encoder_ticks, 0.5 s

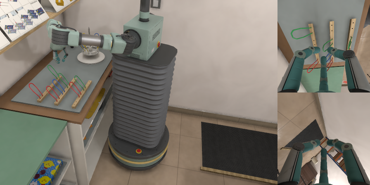R joints 17 28 -126 64 -139 76 10, -90 -396 471, -62 -54 -57, -38 -43 82, 22, tips 0 -19 146, 16 10 147, -16 10 147. L joints 109 45 -114 97 -106 95 -125, 514 272 976, -1 1 -100, -81 -59 0, 24, tips 0 20 147, 17 -10 147, -17 -10 147. Torso joints 358. Base. Camera -494 1366 1781, 29 -75 -60, -92 -39 5
2247,2368,610,2779,465,2910,2160,22,0,-19,146,16,10,147,-16,10,147,3289,2557,756,3149,840,3130,631,24,0,20,147,17,-10,147,-17,-10,147,358,0,0,2048

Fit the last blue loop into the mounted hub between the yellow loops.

2247,2368,611,2778,466,2910,2158,22,0,-19,146,17,10,147,-17,10,147,3288,2701,685,3116,828,3077,209,24,0,20,146,17,-9,147,-17,-10,146,358,0,0,2048
